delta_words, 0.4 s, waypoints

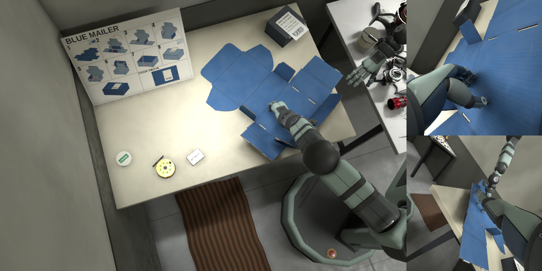R 590 1198 578, -22 95 -20, -75 -30 -59, 21, tips 51 84 63, 23 118 85, 4 118 95, -14 116 87. L 286 1276 459, 0 100 0, 29 0 -96, 46, tips 12 -10 105, 18 -70 105, 3 -67 105, -10 -68 102. Base. Camera 1291, -1 96 28, 100 1 0

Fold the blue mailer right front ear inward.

R left 1 down 1 away 1 tipaway 0 close 21t476483515i501476517m501416459r506415465 L right 1 down 12 near 3 tipaway 0 close 2t500497500i500499500m500497501r500500500 B500500500
